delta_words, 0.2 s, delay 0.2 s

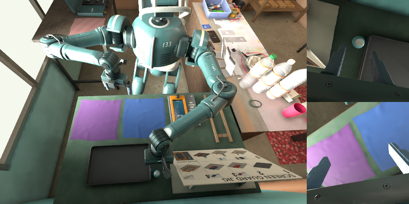R -162 620 419, 0 100 0, 97 0 -23, 110. L 46 675 48, 3 94 -35, -100 0 -6, 45. Base. Camera 798, 3 87 49, 100 -4 0

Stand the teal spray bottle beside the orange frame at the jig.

R right 0 L left 2 down 35 near 7 open 10 B500500500
